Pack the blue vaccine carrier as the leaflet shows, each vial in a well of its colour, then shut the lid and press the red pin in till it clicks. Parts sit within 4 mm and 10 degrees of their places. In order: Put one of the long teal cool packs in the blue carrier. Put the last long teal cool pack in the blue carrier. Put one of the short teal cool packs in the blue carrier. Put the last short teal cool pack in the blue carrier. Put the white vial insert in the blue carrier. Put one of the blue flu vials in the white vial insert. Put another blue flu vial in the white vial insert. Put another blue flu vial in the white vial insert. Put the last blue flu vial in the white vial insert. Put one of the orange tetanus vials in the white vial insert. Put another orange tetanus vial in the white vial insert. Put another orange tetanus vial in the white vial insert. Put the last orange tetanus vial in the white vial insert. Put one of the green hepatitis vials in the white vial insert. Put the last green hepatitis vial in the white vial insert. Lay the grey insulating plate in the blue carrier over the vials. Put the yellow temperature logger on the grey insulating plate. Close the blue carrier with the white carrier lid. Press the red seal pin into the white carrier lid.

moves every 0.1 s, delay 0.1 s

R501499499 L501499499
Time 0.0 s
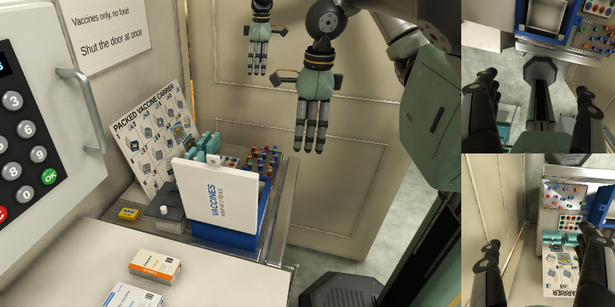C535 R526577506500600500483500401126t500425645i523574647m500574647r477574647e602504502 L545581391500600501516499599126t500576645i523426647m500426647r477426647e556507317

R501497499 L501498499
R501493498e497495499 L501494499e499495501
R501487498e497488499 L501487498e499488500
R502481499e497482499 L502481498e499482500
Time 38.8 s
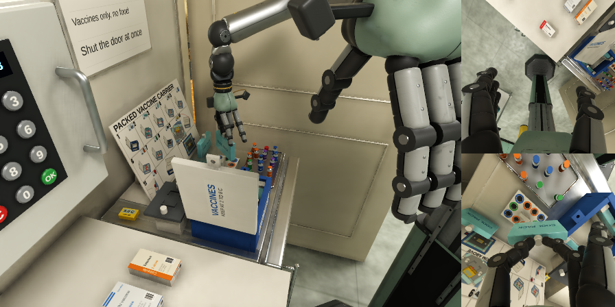C535 R498621454505600492554490417010t500486644i523589640m500514646r477578645e558521482 L531537305500600501469499595126t500576645i523426647m500426647r477426647e575463244

R519488445499467498500
R518490447499468498500e474497488
R517494453499472498500e472496486
R512504468499481499500e477499488
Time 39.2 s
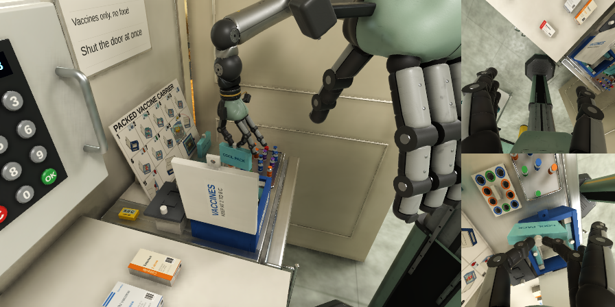C535 R505617431511599495588488453010t500486644i523589640m500514646r477577645e549521479 L531537305500600501469499595126t500576645i523426647m500426647r477426647e575463244

R507513485499491499500e485503492
R503510496e493502496
hold
hold
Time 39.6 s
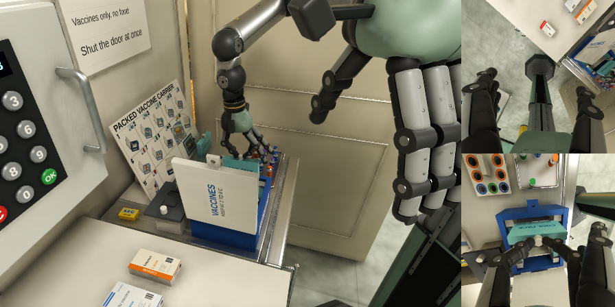C535 R508620422513599496595486470010t500486644i523589640m500514646r477577645e543521475 L531537305500600501469499595126t500576645i523426647m500426647r477426647e575463244

hold
hold
hold
hold
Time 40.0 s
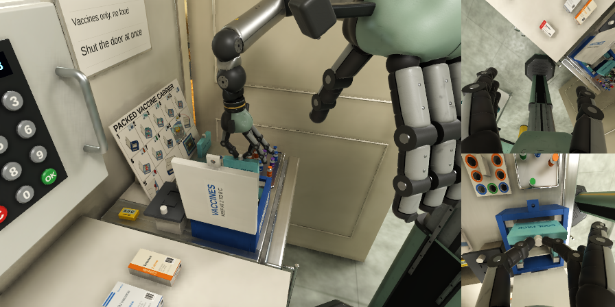C535 R508620422513599496594486470010t500486644i523589640m500514646r477577645e543521475 L531537305500600501469499595126t500576645i523426647m500426647r477426647e575463244

hold
hold
R502502501
R502505503501499500500
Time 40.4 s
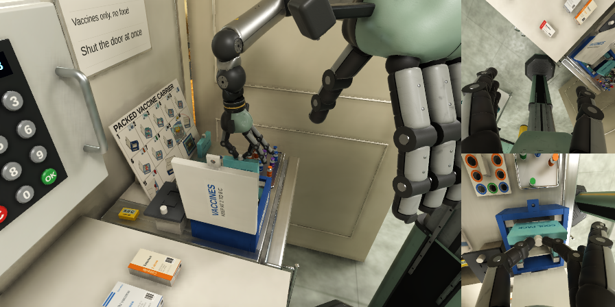C535 R508620422513599496594486470010t500486644i523589640m500514646r477577645e543521475 L531537305500600501469499595126t500576645i523426647m500426647r477426647e575463244

R501506502
R501505500
R501504500
R501503501
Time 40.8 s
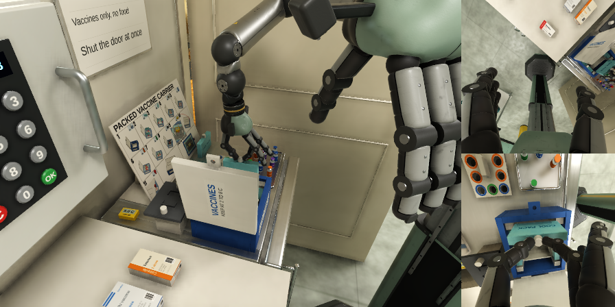C535 R508623423513599497595486471010t500486644i523589640m500514646r477577645e542522475 L531537305500600501469499595126t500576645i523426647m500426647r477426647e575463244

R501504501
R501505501
R502507500501500501500
R504509499501500503500
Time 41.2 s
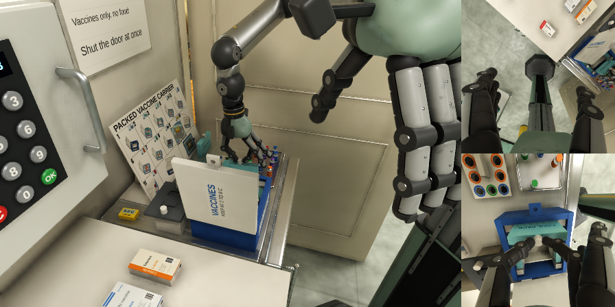C535 R508626424513599497595486471010t500486644i523589640m500514646r477577645e542522474 L531537305500600501469499595126t500576645i523426647m500426647r477426647e575463244

R505513499501500503500
R504517499500500503500
R503520499500500502500
R503520498
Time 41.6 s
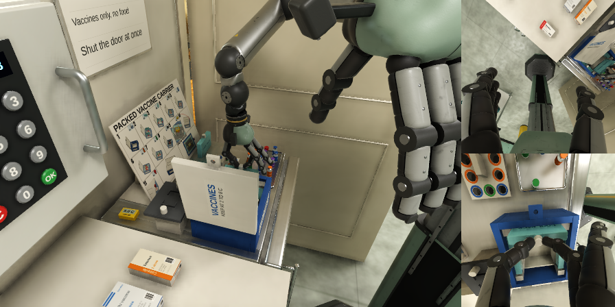C535 R509632424509600498595490471010t500486644i523589640m500514646r477577645e542524474 L531537305500600501469499595126t500576645i523426647m500426647r477426647e575463244

R502517498500500499500
R501513499499500498500
R501510499499500497500
R502507499499500496500
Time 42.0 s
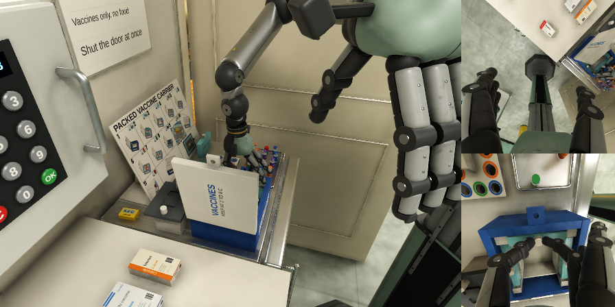C535 R509641423511599498595489471010t500486644i523589640m500514646r477577645e539526472 L531537305500600501469499595126t500576645i523426647m500426647r477426647e575463244

R502504499499500497500
R502500499
hold
hold
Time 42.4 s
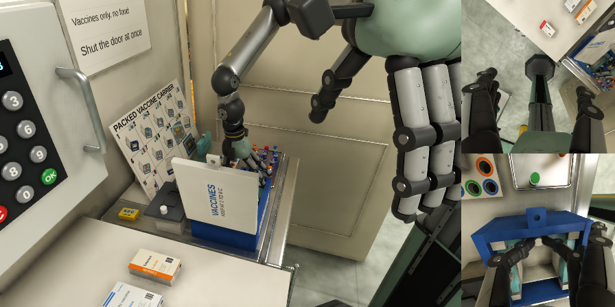C535 R509643423514599497595485471010t500486644i523589640m500514646r477577645e537527470 L531537305500600501469499595126t500576645i523426647m500426647r477426647e575463244

R502499499t500510496m500484493
R502500499t500503499m500494498
R501500499500500499500t500499500m500501500
hold
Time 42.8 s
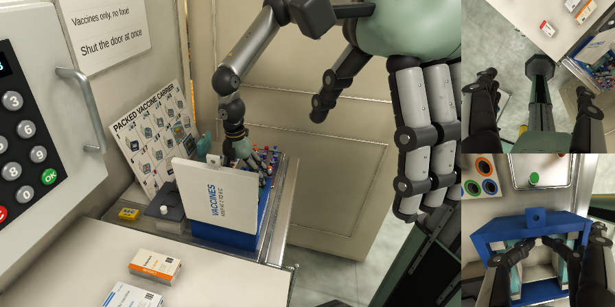C535 R509643423514599497595485471011t500486644i523589640m500514647r477577645e537527470 L531537305500600501469499595126t500576645i523426647m500426647r477426647e575463244

Rt500499500m500501500
Rt500499500
Rt500496500m500502500
Rt500495500m500504499
Rt500494500
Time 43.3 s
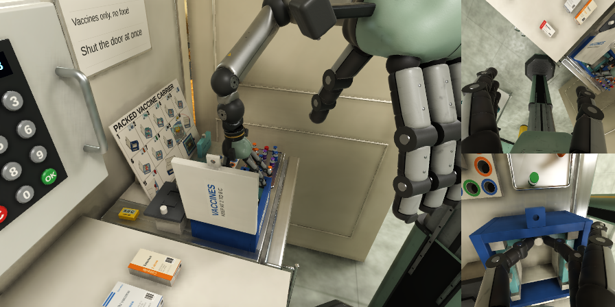C535 R509643423515599497594484471016t500483644i523589640m500517647r477577645e536527470 L531537305500600501469499595126t500576645i523426647m500426647r477426647e575463244

Rm500502500
R501500500t500496500
hold
Rt500497501
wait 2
R500490502500502500500
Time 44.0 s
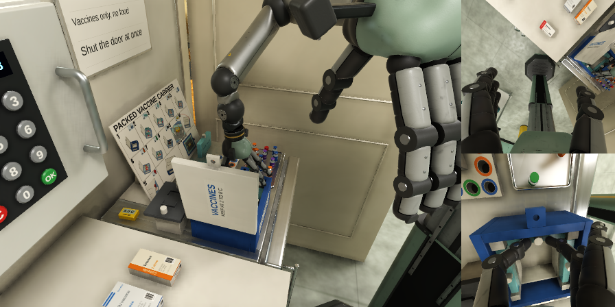C535 R509643423515599497594484471022t500480643i523589640m500520647r477577645e536527470 L531537305500600501469499595126t500576645i523426647m500426647r477426647e575463244

R497481507500505500500t500496502i500504497m500501500r500507496
R489482524500514501500t500499501i500506496r500514492
R481488542501524502500r500517490
R476493552501530502500i500509493m500501500r500516490
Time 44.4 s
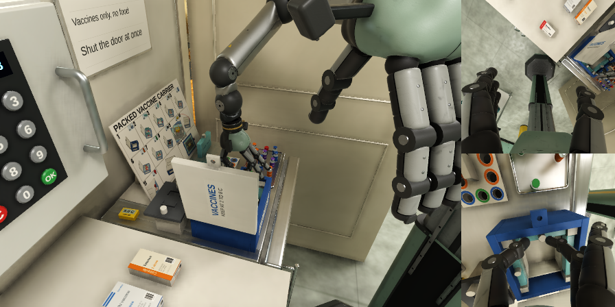C535 R507638428514599495591485461026t500477645i523591639m500520647r477583642e541525473 L531537305500600501469499595126t500576645i523426647m500426647r477426647e575463244

R475495556501532502500i500509493r500512492
R475496555501532502500i500506495r500507494
R475496555501532502500i500504497r500503497
R475496555502532501500r500504497
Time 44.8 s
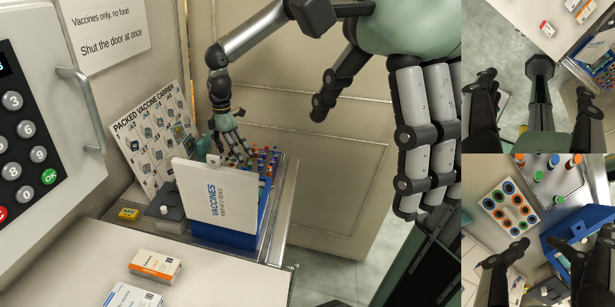C535 R496636452508599491563488423026t500477645i523600632m500521647r477600632e549524478 L531537306500600501469499595126t500576645i523426647m500426647r477426647e575463244

R475496555502532501500r500503498
R474497555502532501500i500502498r500503497e485500492
R474498554503532501500
R474499552503530500500r500502498
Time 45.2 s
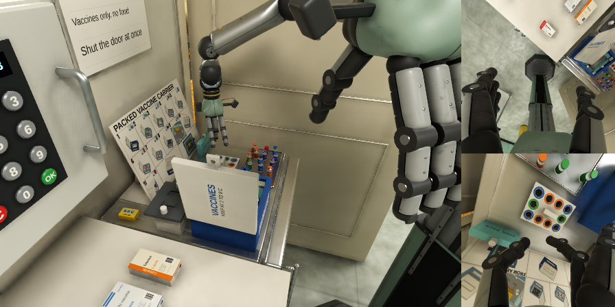C535 R484635477502600490519490402026t500477645i523601631m500521647r477601630e546524477 L531537305500600501469499595126t500576645i523426647m500426647r477426647e575463244

R479504548502528500500i500503497
R486511531502518500500
R495517513502508500500
R500513503r500503497
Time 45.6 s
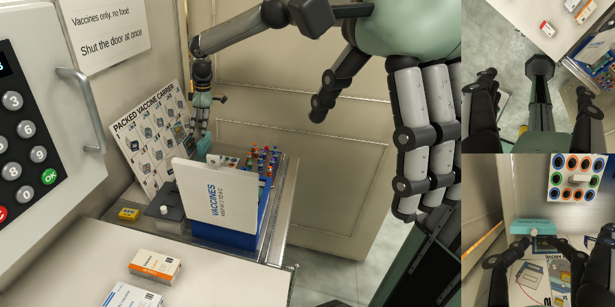C535 R475637497499600493481493402026t500477645i523601631m500521647r477601631e534530468 L531537305500600501469499595126t500576645i523426647m500426647r477426647e575463244

hold
R502499498500500501500
hold
hold
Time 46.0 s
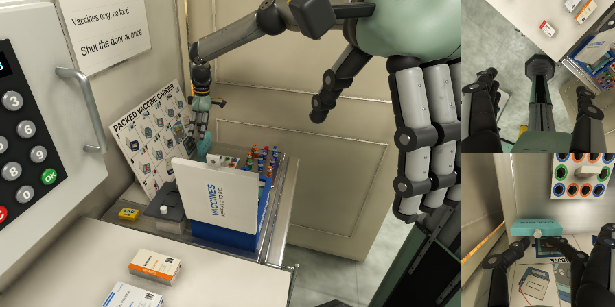C535 R474640498499600494478493403026t500477645i523601631m500521647r477601631e533532466 L531537305500600501469499595126t500576645i523426647m500426647r477426647e575463244

hold
hold
hold
hold
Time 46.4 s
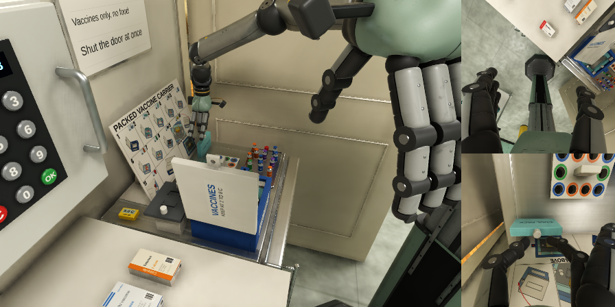C535 R474640497499600494478493403026t500477645i523601631m500521647r477600631e533532466 L531537305500600501469499595126t500576645i523426647m500426647r477426647e575463244

hold
hold
R502498499
R502497499
hold
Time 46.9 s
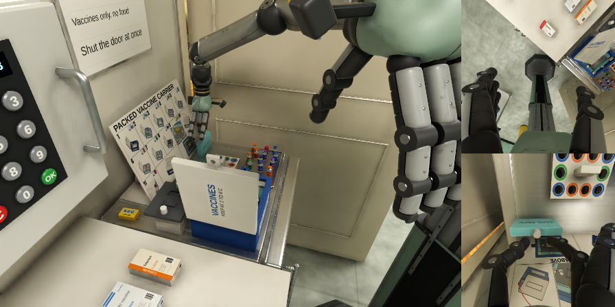C535 R474640497498600494478493403026t500477645i523601631m500521647r477600631e533532466 L531537305500600501469499595126t500576645i523426647m500426647r477426647e575463244

hold
hold
R503505500
R503511500
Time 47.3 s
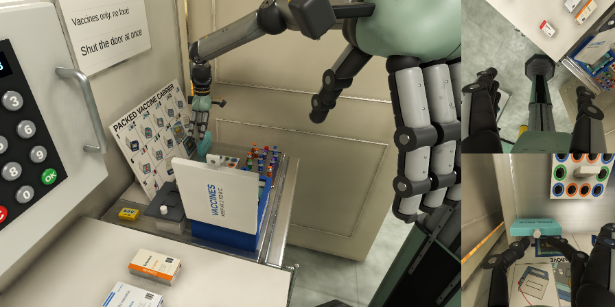C535 R474640497498600494478493403026t500477645i523601631m500521647r477600631e533532467 L531537305500600501469499595126t500576645i523426647m500426647r477426647e575463244

R502513499
R501511498501500500500t500502500i500502498m500498500r500502498
R502507498t500505500m500495500
R502502499t500505500m500495500
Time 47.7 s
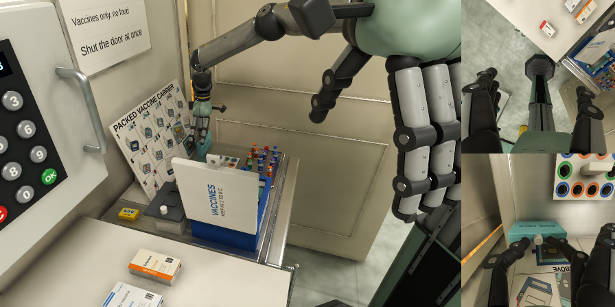C535 R474646498499600494478494403024t500478645i523600631m500520647r477600631e531536464 L531537305500600501469499595126t500576645i523426647m500426647r477426647e575463244

Rt500505500m500495500
Rt500505500m500495500
Rt500505500m500499500
Rt500503499m500494498
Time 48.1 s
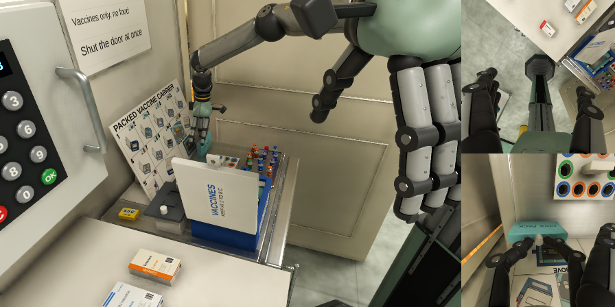C535 R474646498498600495478494403015t500483645i523600632m500516647r477600632e531536464 L531537305500600501469499595126t500576645i523426647m500426647r477426647e575463244

Rt500507497i500499500m500486494r500499500
Rt500512495i500496503m500478490r500497503
R502499499t500512495i500494504m500478490r500495504
Rt500513494i500496503m500478490r500495504
R502497499i500498502r500495504
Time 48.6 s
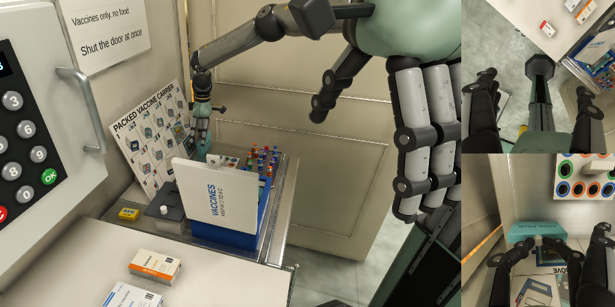C535 R474646498499600495478494403010t500486644i523593637m500514646r477596635e531536464 L531537305500600501469499595126t500576645i523426647m500426647r477426647e575463244

R502489499i500499500r500495503
R501477499
R501463498i500498501r500497502
R503454495500498500500i500494503r500495503
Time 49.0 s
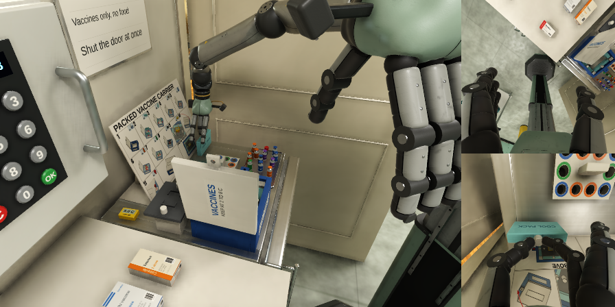C535 R474642498499600494478494403010t500486644i523589640m500513646r477589640e533533466 L531537306500600501469499595126t500576645i523426647m500426647r477426647e575463244

R506454482500493500500
R508462468499487500500i500494503r500497502
R511475455499482500500i500495503r500497501
R513487445499478500500i500495502r500498501
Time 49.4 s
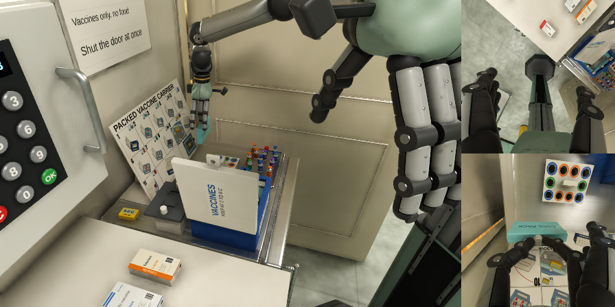C535 R476624490499600494488494401010t500486644i523583643m500513646r477585642e542523474 L531537305500600501469499595126t500576645i523426647m500426647r477426647e575463244

R514493442499477499500
R513494440498477499500r500497501
R513495442498477500500
R514495441498476500500e492496496 Le498500503
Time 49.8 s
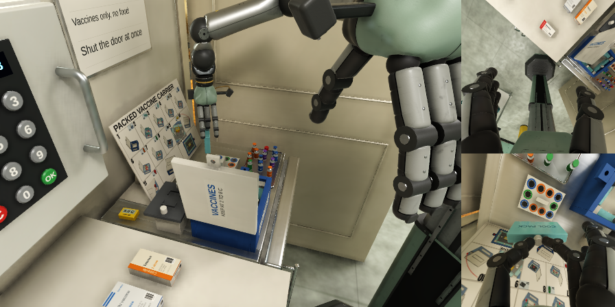C535 R481621466502600493522492403010t500486644i523578645m500513646r477582643e547522477 L531537305500600501469499595126t500576645i523426647m500426647r477426647e575463244

R514494440499476499500r500497501
R512493441499477499500
R513495440499477499500
R514494440498477499500
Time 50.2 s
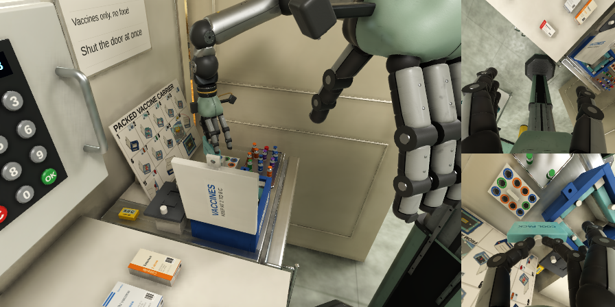C535 R486619440505600493556491417010t500486644i523578645m500513646r477578645e543520475 L531537305500600501469499595126t500576645i523426647m500426647r477426647e575463244

R514494442498477498500
R515494441499476499500e469495475 Le499500501
R514494442499477499500e468493471
R514494441499477499500
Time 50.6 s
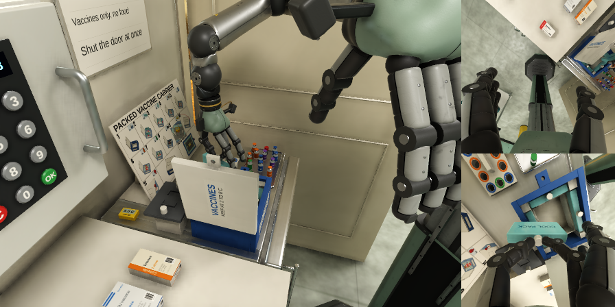C535 R491617414510599494581489443010t500486644i523578645m500513646r477578645e532519467 L531537305500600501469499595126t500576645i523426647m500426647r477426647e575463244

R514496442499477499500
R513499449499480499500
R509507465499486499500
R506514485500494500500
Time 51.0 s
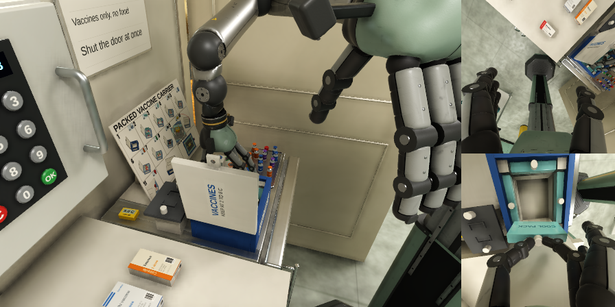C535 R496616389513599497595487473010t500486644i523578645m500513646r477578645e518518452 L531537305500600501469499595126t500576645i523426647m500426647r477426647e575463245

R503511496500498500500
hold
hold
hold
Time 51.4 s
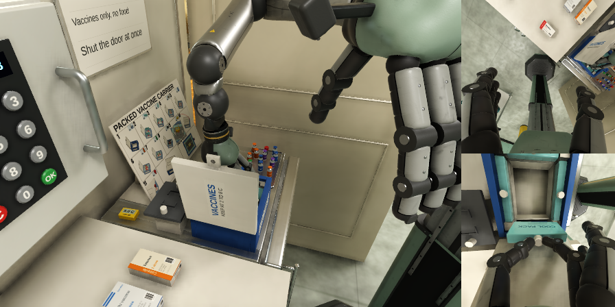C535 R497621385513599498597487479010t500486644i523578645m500513646r477578645e515520447 L531537305500600501469499595126t500576645i523426647m500426647r477426647e575463245

hold
hold
hold
hold
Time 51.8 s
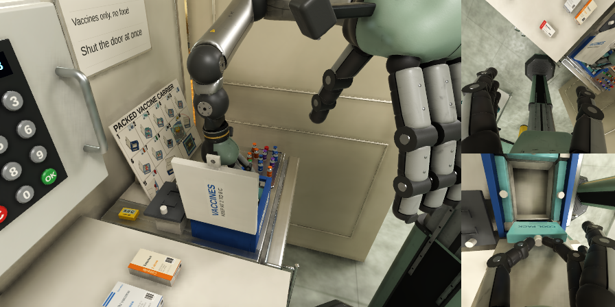C535 R497621385513599498597487479010t500486644i523578645m500513646r477578645e515520448 L531537305500600501469499595126t500576645i523426647m500426647r477426647e575463245

hold
hold
R499501499499500500500
R497503497499499499500
R497504497
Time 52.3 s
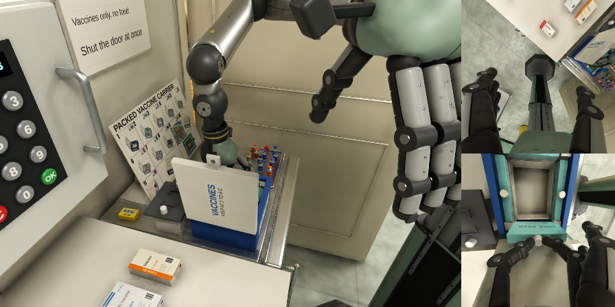C535 R496621385514599497597486479010t500486644i523578645m500513646r477578645e515520448 L531537305500600501469499595126t500576645i523426647m500426647r477426647e575463245

R499504497
R501504497
R501504498
R500504499
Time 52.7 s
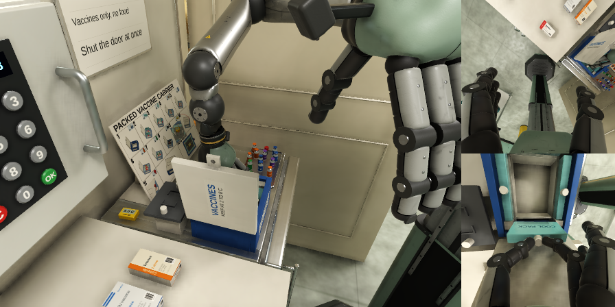C535 R495624384514599497597485480010t500486644i523578645m500513646r477578645e514522446 L531537305500600501469499595126t500576645i523426647m500426647r477426647e575463245

R500505499
R501507498500500502500
R503509497500500503500
R504513498501500503500e497505494
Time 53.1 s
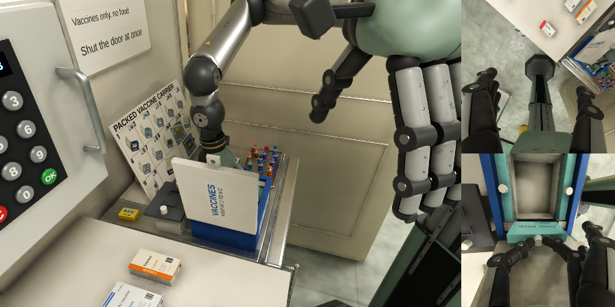C535 R495627384513599497597487480010t500486644i523578645m500513646r477578645e514523445 L531537305500600501469499595126t500576645i523426647m500426647r477426647e575463245

R504517499501500503500e497506494
R503519498e497507494
R504520499500500501500
R503518500500500500500
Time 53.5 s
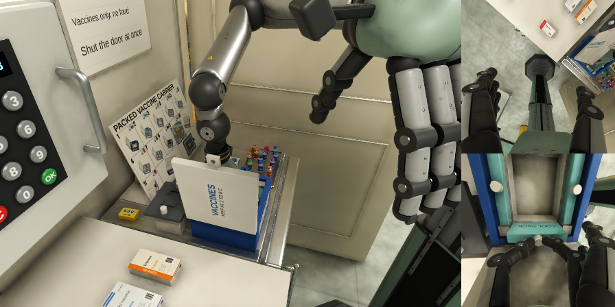C535 R496635383510600498597490480010t500486644i523578645m500513646r477578645e513526443 L531537305500600501469499595126t500576645i523426647m500426647r477426647e575463245

R502514500499500498500
R502510499499500497500
R502508499499500496500
R502504499499500497500
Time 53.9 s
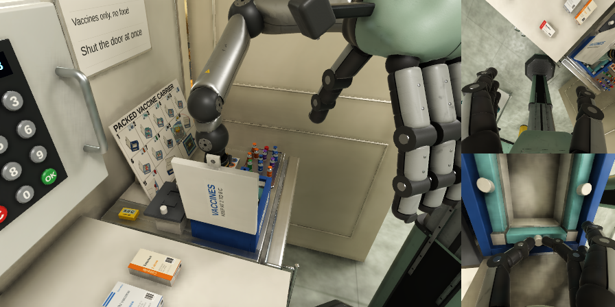C535 R496642384513599497597487480010t500486644i523578645m500514646r477578645e512530441 L531537305500600501469499595126t500576645i523426647m500426647r477426647e575463245

hold
hold
R502500500t500509497m500483493
Rt500503499m500494498
Rt500499500m500501500
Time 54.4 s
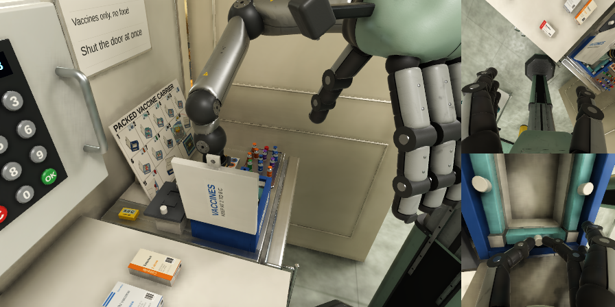C535 R496643384515599497597485480010t500486644i523578645m500514647r477578645e512530441 L531537305500600501469499595126t500576645i523426647m500426647r477426647e575463245

hold
R501499499t500499500
Rm500501500
Rt500497500m500503500
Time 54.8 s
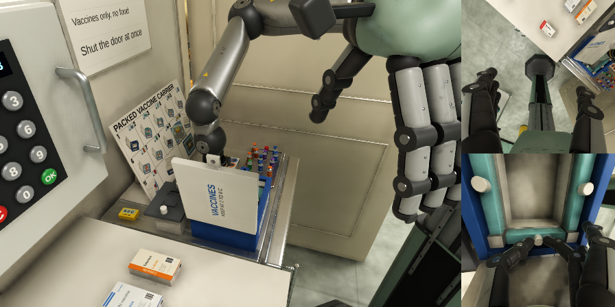C535 R496643384515599496597485480014t500484644i523578645m500516647r477578645e512531441 L531537305500600501469499595126t500576645i523426647m500426647r477426647e575463245

Rt500496500m500504500
Rt500495500
hold
R501500500t500496500
hold
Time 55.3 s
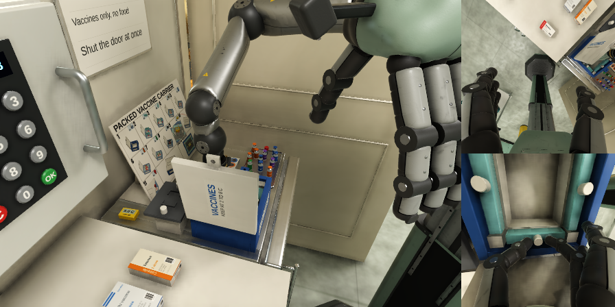C535 R496643384515599496597485480021t500481644i523578645m500520647r477578645e512531441 L531537305500600501469499595126t500576645i523426647m500426647r477426647e575463245

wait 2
R501489500
R501479500
R501474500t500500501i500510495r500510495
R501475500i500514492r500514492
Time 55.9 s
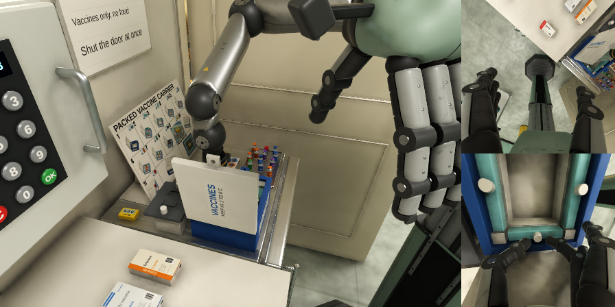C535 R496639384515599496597485480023t500479644i523578645m500520647r477578645e513529442 L531537305500600501469499595126t500576645i523426647m500426647r477426647e575463245

R502485500i500514492r500514492
R501495499i500512492r500513491
R501499499i500509493r500510493
Ri500508494r500508494
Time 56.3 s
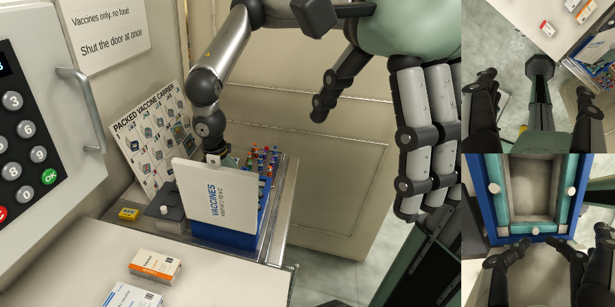C535 R496632384515599496597485480023t500479644i523593636m500520647r477593636e513526444 L531537305500600501469499595126t500576645i523426647m500426647r477426647e575463245

Rt500499501
Rt500492503i500500501m500508502r500499501
Rt500478505i500489508m500524504r500489508
Rt500458503i500479514m500542502r500479513
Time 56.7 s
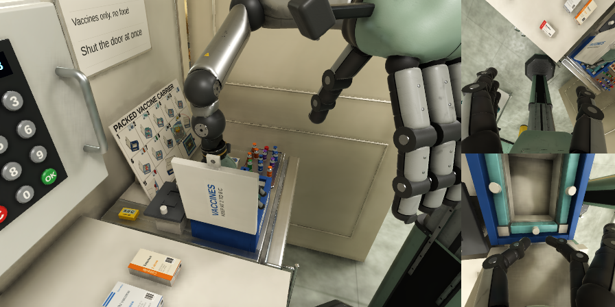C535 R496632384515599496597485480026t500477645i523601631m500521648r477600631e513526444 L531537305500600501469499595126t500576645i523426647m500426647r477426647e575463245

Rt500457499i500477513m500544497r500477513
Rt500465495i500483508m500531495
Rt500479495i500491504m500516496
Rt500488496
